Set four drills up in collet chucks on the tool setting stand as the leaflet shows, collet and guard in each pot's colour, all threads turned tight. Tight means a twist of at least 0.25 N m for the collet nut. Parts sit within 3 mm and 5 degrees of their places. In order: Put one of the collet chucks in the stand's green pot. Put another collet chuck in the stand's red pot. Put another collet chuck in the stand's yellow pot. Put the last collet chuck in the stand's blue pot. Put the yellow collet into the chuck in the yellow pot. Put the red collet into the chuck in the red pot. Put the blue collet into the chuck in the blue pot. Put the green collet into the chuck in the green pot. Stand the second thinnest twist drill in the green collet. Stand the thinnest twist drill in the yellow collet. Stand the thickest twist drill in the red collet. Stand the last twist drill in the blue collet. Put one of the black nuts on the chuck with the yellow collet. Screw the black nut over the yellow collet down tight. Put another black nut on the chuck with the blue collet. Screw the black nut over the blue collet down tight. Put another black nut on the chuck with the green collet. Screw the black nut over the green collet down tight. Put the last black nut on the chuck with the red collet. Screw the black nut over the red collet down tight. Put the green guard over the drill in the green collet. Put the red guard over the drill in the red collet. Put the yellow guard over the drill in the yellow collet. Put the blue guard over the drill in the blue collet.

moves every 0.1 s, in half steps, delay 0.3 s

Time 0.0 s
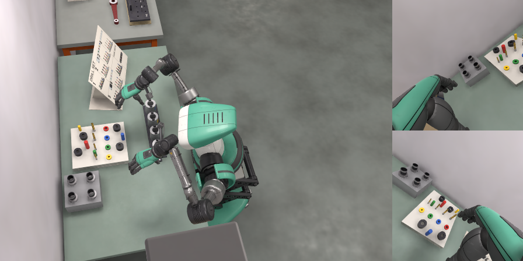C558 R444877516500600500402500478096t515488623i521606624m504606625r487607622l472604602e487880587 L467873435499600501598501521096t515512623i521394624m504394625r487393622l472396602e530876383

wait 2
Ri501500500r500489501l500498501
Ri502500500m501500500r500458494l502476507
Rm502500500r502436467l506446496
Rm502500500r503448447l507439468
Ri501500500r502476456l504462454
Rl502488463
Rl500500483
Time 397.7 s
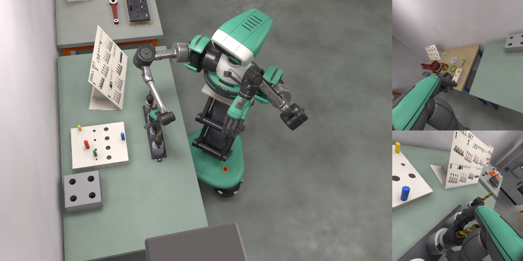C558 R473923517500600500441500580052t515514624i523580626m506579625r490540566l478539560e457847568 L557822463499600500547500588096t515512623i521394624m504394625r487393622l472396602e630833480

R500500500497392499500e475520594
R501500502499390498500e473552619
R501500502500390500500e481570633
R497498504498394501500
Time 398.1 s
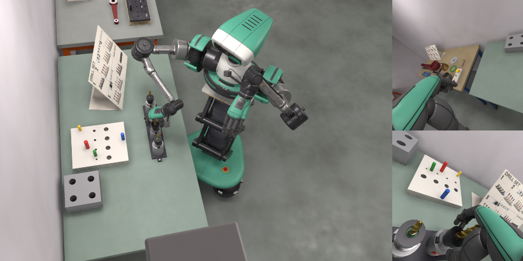C558 R473923517500600500401500511052t515514624i523580626m506579625r490540566l478539560e454845580 L557822463499600500547501588096t515512623i521394624m504394625r487393622l472396602e630833480

R497500502497396499500
R497498499497402499500
R497498499497418499500
R497498499499444498500
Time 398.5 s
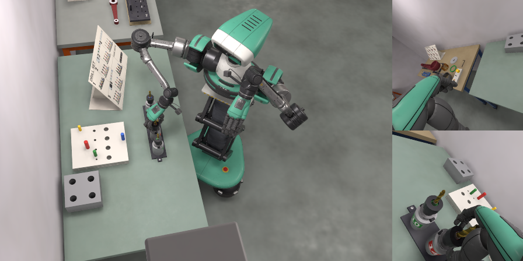C558 R473923518500600501424501434052t515514624i523580626m506579625r490540566l478539560e450856606 L556823463499600500547500588096t515512623i521394624m504394625r487393622l472396602e630834480

R497498499499474498500
hold
hold
Rt500505501i500494500m500495500
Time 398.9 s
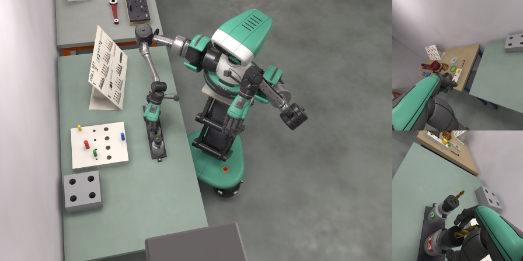C558 R473922517499600500476500403052t515514624i523580626m506579625r490540566l478539560e453864622 L557822463499600500547501588096t515512623i521394624m504394625r487393622l472396602e630833480

R500500500499500498500
Rt500505500i500494499m500495500
Rt500505500i500493500m500495500
Rt500505500i500494500m500495500
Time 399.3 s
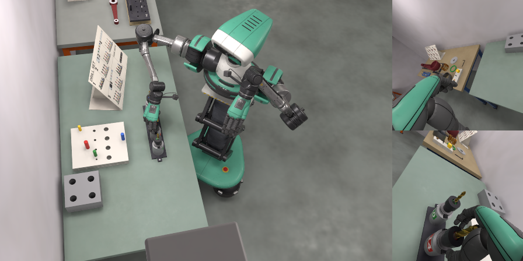C558 R473922517500600500478500402050t515514624i523579626m506579625r490540566l478539560e453864623 L557822463499600500547501588096t515512623i521394624m504394625r487393622l472396602e630833480

Rt501500500i500495500m500495500
Ri500500499m500495500
Rt501505499i500496499m500499499
Rt500511498i500494499m500498499r500500498l501501499
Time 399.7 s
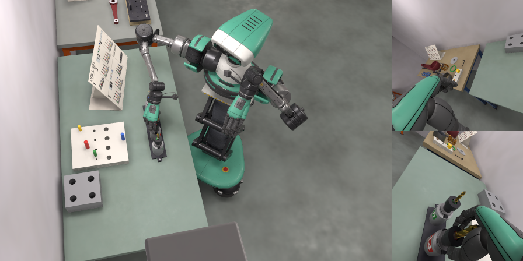C558 R473922517500600500479500402038t515519625i524572626m506572625r490540566l478539560e453864623 L556822463499600500547501588096t515512623i521394624m504394625r487393622l472396602e630833480

R501500502t500513498m500497498r500500497l501500497
R501500502500512500500i499494499l501501497
R503500501500538500500t501511498i499493499r500500497
R503502501500566500500m500496499r500500497l501500498
R502502499502592499500t503511498m500495499l500500498
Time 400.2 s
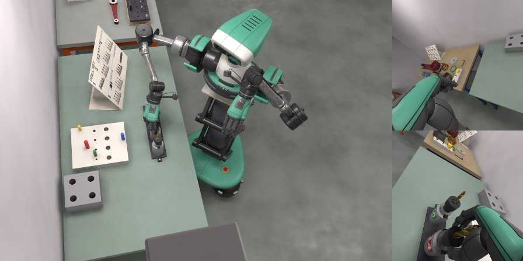C558 R473922517500600500479500402036t515520624i524571626m506570625r490540565l479539558e453864623 L556822463499600500547501588096t515512623i521394624m504394625r487393622l472396602e630833480

R502502499502606499500t504512498i498492498r500500497l500500498
R502502499501610502500t504514498i498491498m500494499l500500498
R503500498501610502500r500501497l500501498
R503500498501610502500l500501498
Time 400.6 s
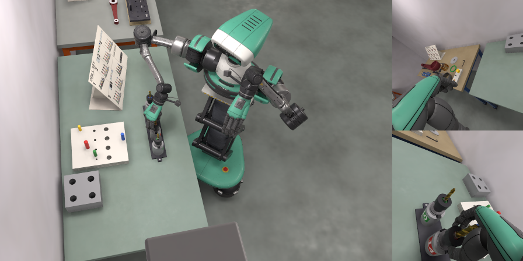C558 R473922518501600500437501422035t513520624i524571626m506570625r490540561l479540555e451860614 L556822463499600500547501588096t515512623i521394624m504394625r487393622l472396602e630833480

R503502498503610501500m500495498r500501498l500501498e517486387
R503502496503610501500e527466402 Le503496501
R503502496502608499500e534452417
R503500496502610499500t505514497r500501499l500501499e527470439
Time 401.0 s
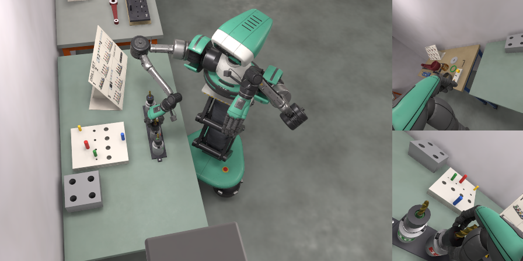C558 R473922518501600499400500493035t513520624i524570626m506570625r490541558l478540553e450855588 L556822463499600500547501588096t515512623i521394624m504394625r487393622l472396602e630833480

R500500496502610499500
R500502496500610500500
R500500496500610500500r499501499
R498500497499610498500e495516503
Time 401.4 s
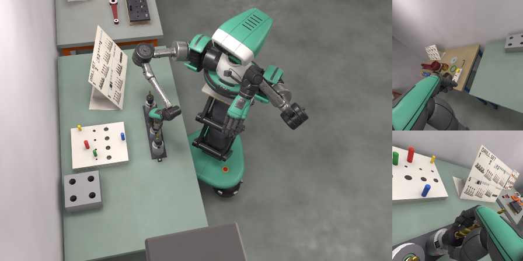C558 R474923518500600499427500569035t513521624i524571626m506570625r490541557l478541551e456848571 L557822463499600500547501588096t515512623i521394624m504394625r487393622l472396602e630833480

R498500497499610498500
R498502497499612498500
R496502497499612498500
R496500497497610499500
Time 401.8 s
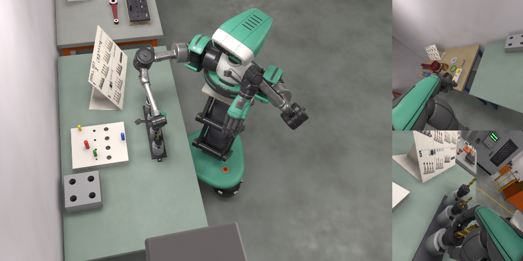C558 R474923517499600500501500600035t514521624i524571626m506570625r490542556l478542551e456852568 L557822463499600500547501588096t515512623i521394624m504394625r487393622l472396602e630833480

R496500500497610499500
R496502500497612499500
R496502500499612498500
R496500500499610498500
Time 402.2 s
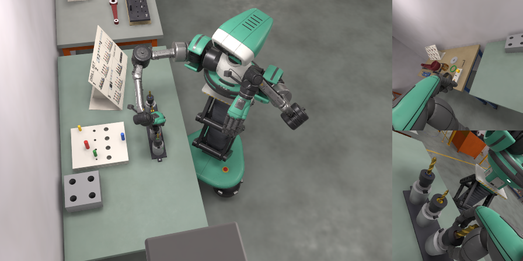C558 R474923517499600500574500567035t515521624i524572626m506570625r489542556l478542551e452855577 L557822463499600500547501588096t515512623i521394624m504394625r487393622l472396602e630833480

R497500502497602499500
R498500501498586501500
R498500501497560499500
R498500501497530499500
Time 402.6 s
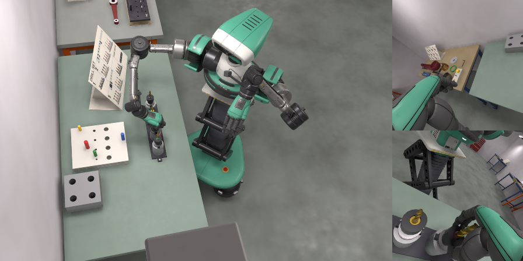C558 R473923517500600501600500491035t515521624i524571626m506570625r489542556l478542551e449858596 L557822463499600500547501588096t515512623i521394624m504394625r487393622l472396602e630833480

hold
hold
hold
Rt502507499i499494499m500497499
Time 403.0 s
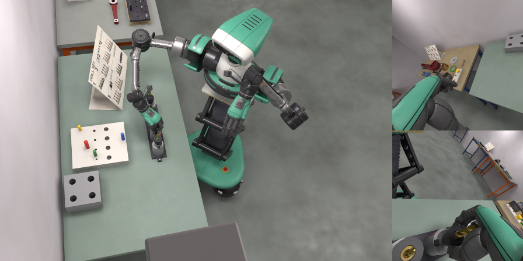C558 R473923517500600500585500448035t515521624i524571626m506570625r489542556l478542551e450860608 L557822463499600500547501588096t515512623i521394624m504394625r487393622l472396602e630833480

Rt500501500i500499500m500499500
Rt500499500i500501500m500501500
Rt500499500i500502500m500502500
Rt500498500i500502500m500502500
Rt500497500i500502500m500503500
Rt500493500i500507500m500507500r500498502l500499501
Rt500496500r500498506l501498505
Ri500504499r500500505l501499504
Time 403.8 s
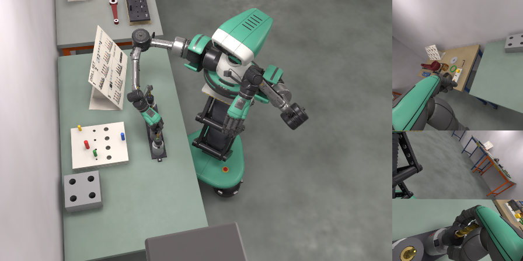C558 R473923517500600500585500448040t515519624i524574626m506572625r489542556l478542551e450860609 L557822463499600500547501588096t515512623i521394624m504394625r487393622l472396602e630833480

Rr500500504l501498504
R500500500500488500500l501499504
R500500500500462500500r500500502l500499504e495488462
R502500499500432500500r500500502
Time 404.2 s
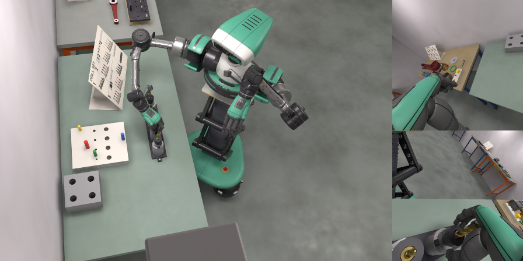C558 R473923517500600500585500448051t514514624i524580626m506579625r490541561l478540555e450860609 L556822463499600500547501588096t515512623i521394624m504394625r487393622l472396602e630833480

R502498499500410500500r500500502l500500502
R502500499502396499500r500500502
R502500499503390501500r500500502e510486400
R502500499501390502500
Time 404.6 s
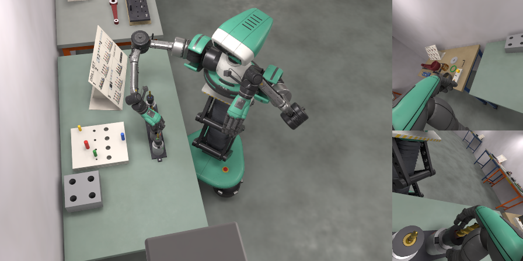C558 R473923517500600499596500473051t514514624i524580625m506579625r490541563l478539559e449858602 L556822463499600500547501588096t515512623i521394624m504394625r487393622l472396602e630833480

R502498499500390500500r500499501
R503498501500390500500
R501500502501392502500e521482444
R501500502501392502500 Le496504497
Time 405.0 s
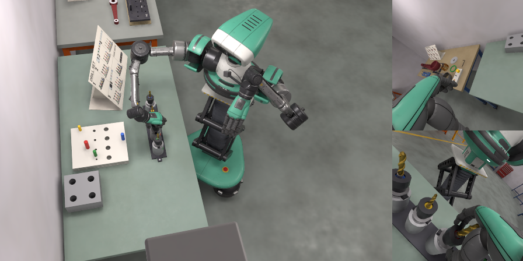C558 R473923517500600499586500551051t515514624i524580625m506579625r490541565l478539560e451856581 L556822463499600500547501588096t515512623i521394624m504394625r487393622l472396602e630833480

R503498501501390502500e516474468
R501500502501390502500e517466477
R500498500499390503500
R499500503499390503500
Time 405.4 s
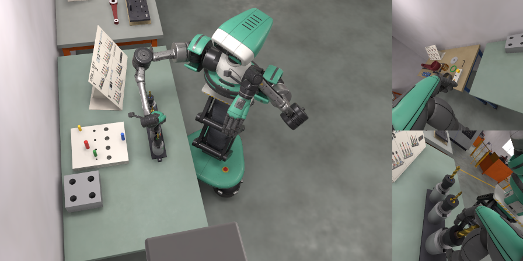C558 R473923517501600499522501598051t515514624i524580625m506579625r490540566l478539560e455853570 L557822463499600500547501588096t515512623i521394624m504394625r487393622l472396602e630833480

R498498501499390503500e494478526
R498500501500392500500
R501500502500392500500
R501498502500392500500
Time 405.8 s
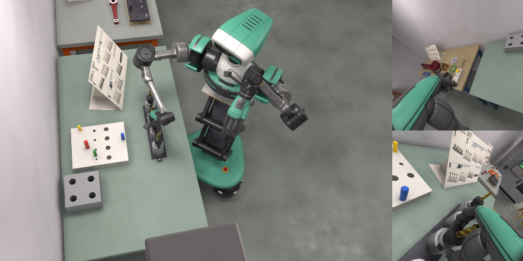C558 R474923517501600500442500582051t515514624i524580625m506579625r490540566l478539560e457848569 L557822463499600500547501588096t515512623i521394624m504394625r487393622l472396602e630833480

R500498500498390501500
R501500502497390499500e475540615
R501500502499392498500e480570631
R498500501500392500500m501501500
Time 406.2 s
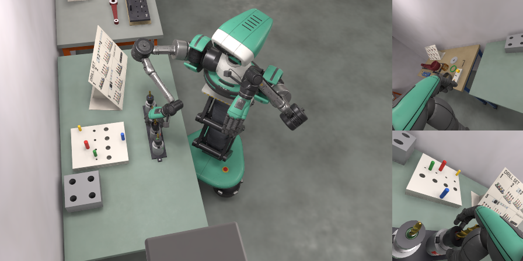C558 R473923517501600501401501513051t515514624i524580625m506579625r490540566l478539560e454845580 L557822463499600500547501588096t515512623i521394624m504394625r487393622l472396602e630833480

R497500502498390501500
R498498501497398499500
R500498500496416497500
R499498498496444497500
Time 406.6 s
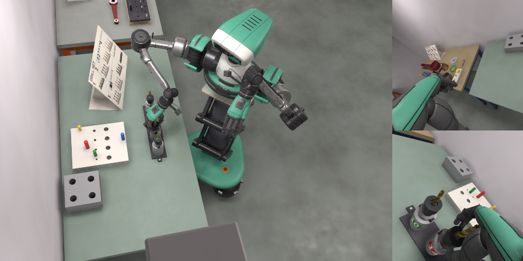C558 R473923517500600502423501436051t515514624i524580625m506579625r490540566l478539560e450856606 L556822463499600500547501588096t515512623i521394624m504394625r487393622l472396602e630833480

R496498497497474499500
hold
R500500500499500498500
hold
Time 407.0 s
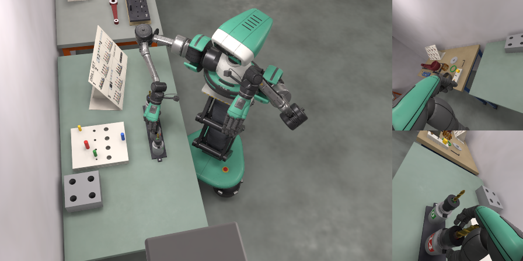C558 R473923518500600500475500403051t515514624i524580625m507580625r490540566l478539560e453863622 L557822463499600500547501588096t515512623i521394624m504394625r487393622l472396602e630833480

hold
R501502502
Rt500505500i500495500m500495500
hold
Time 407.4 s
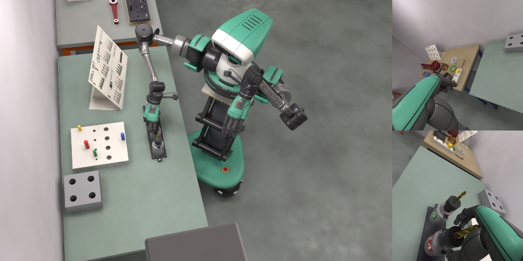C558 R473922517500600500479500402051t515514624i524580625m507580625r490540566l478539560e453864623 L557822463499600500547501588096t515512623i521394624m504394625r487393622l472396602e630833480

Rt500505500i500495500
Rt500504500i500495500m500495500
Rt500504500
Rt500499500i500496500m500495500
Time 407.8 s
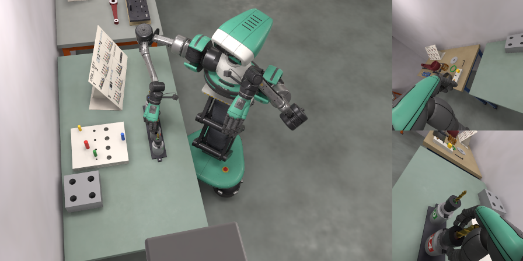C558 R473923517500600500478500402043t515518624i524576625m507576625r490540566l478539560e453864623 L556822463499600500547501588096t515512623i521394624m504394625r487393622l472396602e630833480

Ri500501500m500495500
Rt501514497i499494499m499494498r500500499l501500499
R500500500t503531491i498486496m499487495r500500497l501500497
Rt504536489i498483496m499485494
R500500500500508500500t503530491i498486497m500487495r500500497l501500497
R500500500500526500500t503531490i498485496m500486495r500500497l501501497
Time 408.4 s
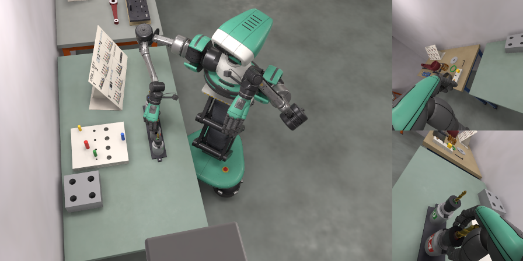C558 R473923517500600500478500402038t515519624i524572625m507571625r490540566l479539560e453864623 L556822463499600500547501588096t515512623i521394624m504394625r487393622l472396602e630833480

R502502499500540500500t503532490i498484496m500485495
R502502499500546500500t504532489r500500497l500500498
R500502500500546500500t506536487i497482495m499483493r500501497l500500498
R500504500500546500500t507540484i497480494m499480492l500500498
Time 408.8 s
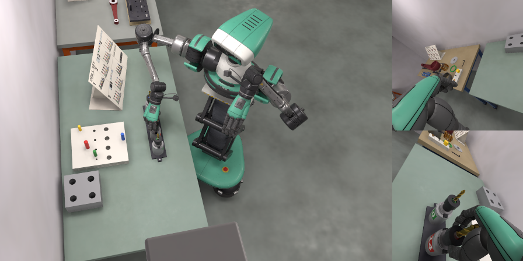C558 R473923518500600500470500405034t514522624i524571625m506570625r490540562l479539556e453863622 L557822463499600500547501588096t515512623i521394624m504394625r487393622l472396602e630833480

R500504500501546502500t507541483r500501498l500501498
R500504500503546501500r500501498
R499504498502546499500t508541483l500501499
R499504498500546500500
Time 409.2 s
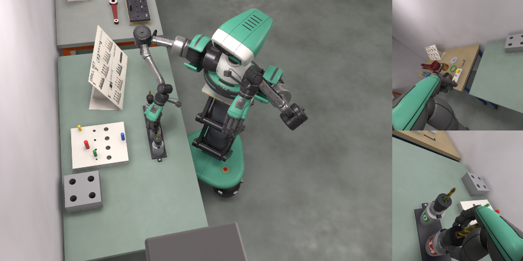C558 R473923518500600499440500420034t513522624i524570625m506570625r490540559l479540553e451861614 L557822463499600500547501588096t515512623i521394624m504394625r487393622l472396602e630833480

R500504500500546500500t510541483r500501499l500501499
R500502500502546499500
R498502501502542499500t513541483m499479491r500501499
R498504501503536501500
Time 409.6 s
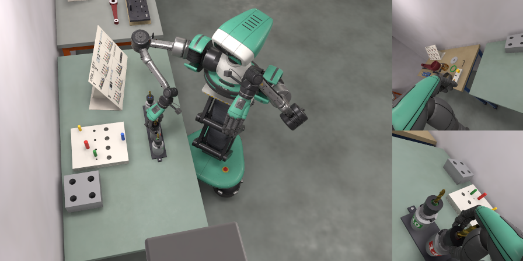C558 R473923517500600499416500445033t510522624i525569625m506570625r490541557l478541552e449857603 L557822463499600500547501588096t515512623i521394624m504394625r487393622l472396602e630833480

R499502503503530501500
R499502503502528499500t516541483i496481494r499501500
R499502503500526500500
R499502503500522500500t518541483m498478491
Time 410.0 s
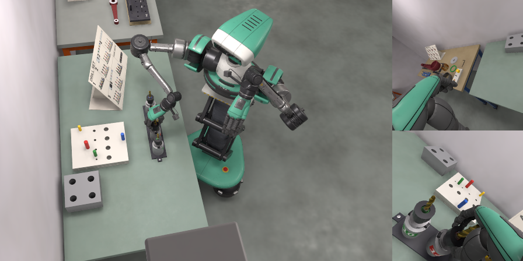C558 R473923517500600499404500472032t508523624i525569625m507571625r490542556l478542551e449856593 L557822463499600500547501588096t515512623i521394624m504394625r487393622l472396602e630833480

R501502502502520499500
R501502502502518499500t519542482i495480493
R499502503502514499500
hold
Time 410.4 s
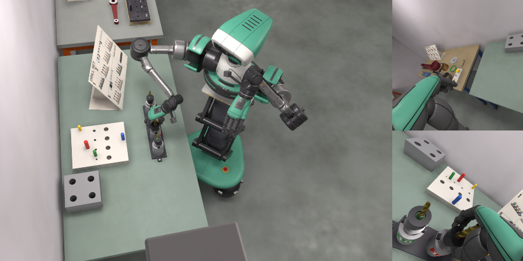C558 R473923517500600499401500489032t508523624i526568625m507571625r490543556l478542551e450855588 L557822463499600500547501588096t515512623i521394624m504394625r487393622l472396602e630833480

hold
Rt517542482i495478493m500481492
hold
Rt510525493i497487496m500490496
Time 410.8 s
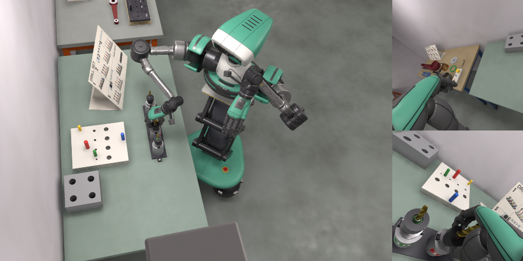C558 R473923518500600500400500498032t511523624i525570625m505569625r490543556l478542551e450855585 L557822463499600500547501588096t515512623i521394624m504394625r487393622l472396602e630833480

Rt501502500i501498500m500499500
Rt500499500i502500500m500501500
Rt500499500i501501500m500501500
Rt501499500i500502500m500502500
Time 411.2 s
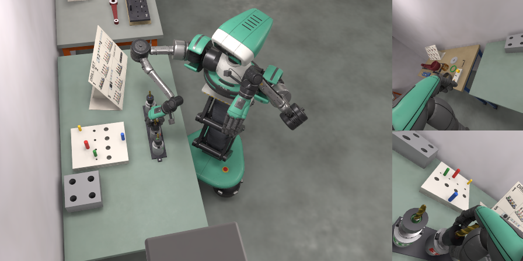C558 R473923518500600500400500498033t512522624i523571625m505569625r490543556l478542551e450855586 L557822463499600500547501588096t515512623i521394624m504394625r487393622l472396602e630833480

Rt501498500i500503500m500502500
Rt503492500i500508500m501508500r500499502l500499501
Rt504490500i499509500m501512500r500500504l501498505
Rt503494500i499505500m501509500r500499504l500499504
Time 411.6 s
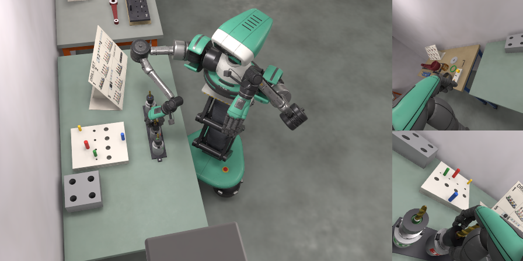C558 R473924518500600500400500498038t511520624i525573625m505571625r489543556l478542551e450855585 L556822463499600500547501588096t515512623i521394624m504394625r487393622l472396602e630833480

Rt501499500i499501500m501502500r500498506l500499503
Rl500500502
Rt500502500r500499504
Rl501500502
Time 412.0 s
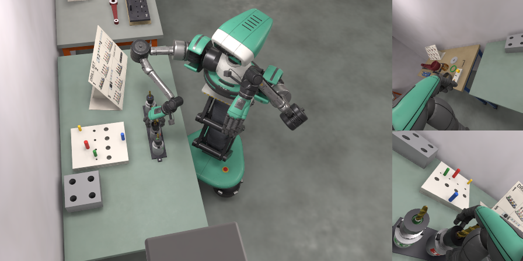C558 R473924517500600500400500499056t514511624i524581625m505582625r490542560l478540555e450855585 L557822463499600500547501588096t515512623i521394624m504394625r487393622l472396602e630833480

Rr500500502
Rl501500502
R500490500
R500466500
R500444500l500500501
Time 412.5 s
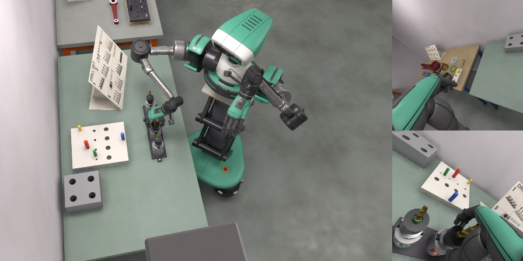C558 R473924518500600500400500499053t515513624i524580625m506580625r490540565l478540557e450855585 L557822463499600500547501588096t515512623i521394624m504394625r487393622l472396602e630833480

R500430500
R501426502500502500500
R501424502e505470509
R491432496500498500500t500505500i500495500m500495500e505466513
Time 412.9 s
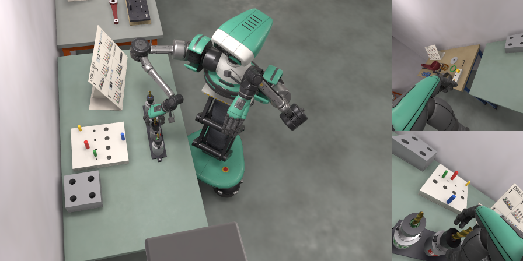C558 R473917517500600500400500499053t515513624i524580625m506580625r490540566l479540559e451853586 L556822463499600500547501588096t515512623i521394624m504394625r487393622l472396602e630833480

R474450487500492500500t500511500i500489500m500490500e504476516
R450472476500488500500t500512500i500488500m500488500
R425500464500486500500t501508499i499496499m500496499
R409518457500484500500t500499500i500499500m500499500
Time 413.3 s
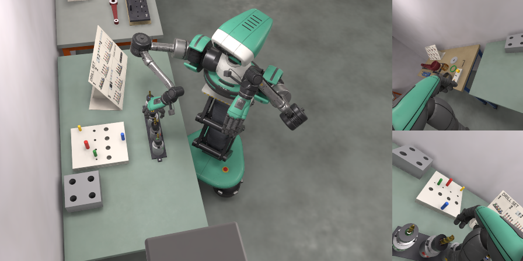C558 R473901517500600500400500499051t515514624i524580625m506579625r490540566l478540559e451847589 L557822463499600500547501588096t515512623i521394624m504394625r487393622l472396602e630833480

R405530457500482500500t500501500i500499500m500498500
R405536457498482501500t501511498i500493499m500493499r500500499l501500499
R407540458498482501500t500500501i500499500m500499500r501500500l501499500
R410542459498482501500t500504500i500498500m500498500
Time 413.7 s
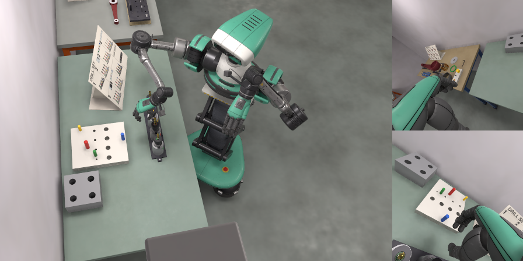C558 R458899510501600500401501488031t515524624i523570625m506571625r490540566l478540559e451848592 L557822463499600500547501588096t515512623i521394624m504394625r487393622l472396602e630833480

R409544457499482503500t499496501i500502501m500502501r500500501
R407546458499482503500
R407546458497482502500t500498500e502510471
R410544459497484502500
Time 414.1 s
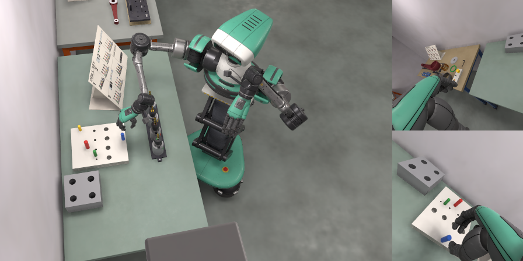C558 R438907500501600501403501475026t515527624i524567625m506567625r491540566l479539559e450852592 L557822463499600500547501588096t515512623i521394624m504394625r487393622l472396602e630833480

R409542457498484501500
R413544460498482501500
R418540461497484502500
R431534468497486502500
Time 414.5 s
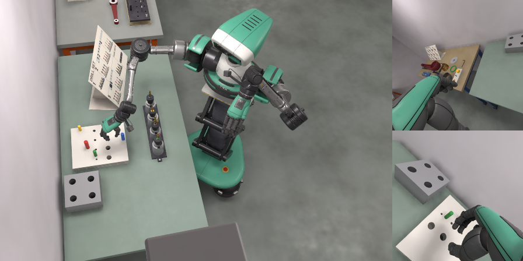C558 R418917491501600501407501462027t515526624i524568626m506568625r490540566l479539559e451855585 L556822463499600500547501588096t515512623i521394624m504394625r487393622l472396602e630833480

R450526476499490503500
R471516484499494503500
R489506492
hold
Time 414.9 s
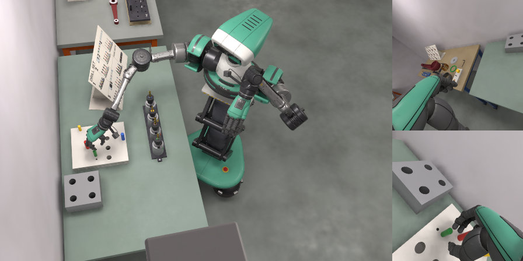C558 R400925483501600500413501452027t515526624i524568626m506568625r490540566l479539559e453861573 L556822463499600500547501588096t515512623i521394624m504394625r487393622l472396602e630833480

hold
hold
R500514500
R498530501
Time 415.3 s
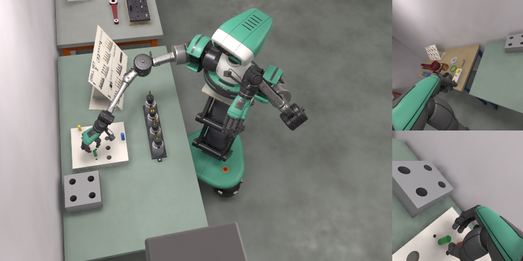C558 R396927481500600500414500449027t515526624i524568626m506568625r490540566l479539559e455863568 L557822463499600500547501588096t515512623i521394624m504394625r487393622l472396602e630833480

R500536500
R500534500
R500528500
R500522500
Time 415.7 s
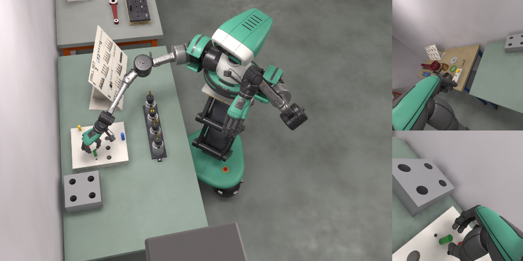C558 R396931481500600500414500449027t515526624i524568626m506568625r490540566l479539559e455864568 L557822463499600500547501588096t515512623i521394624m504394625r487393622l472396602e630833480

R500512500
hold
hold
Rt500502500i500497500m500497500
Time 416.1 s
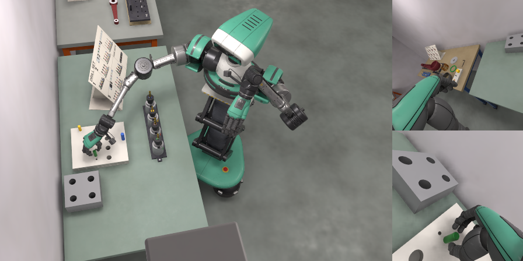C558 R396937481500600500414500449027t515526624i524568626m506568625r490540566l479539559e456868567 L556822463499600500547501588096t515512623i521394624m504394625r487393622l472396602e630833480

Rt500505500i500494500m500495500
Rm500495500
Rt500504500i500494500m500495500
Rt500504500i500494500m500495500
Ri500494500m500495500
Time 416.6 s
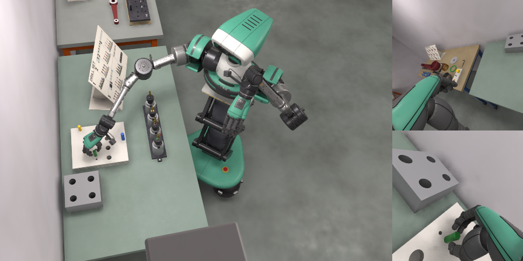C558 R396938481500600500414500449023t515528624i524565626m506565625r490540566l479539559e456868566 L556822463499600500547501588096t515512623i521394624m504394625r487393622l472396602e630833480

Rt500504500i500494500m500495500
Rt500499500i500499499m500495500
Rt500502499i500497499m500499499
Rt501507498i499496498m500498498r500500498l500501499
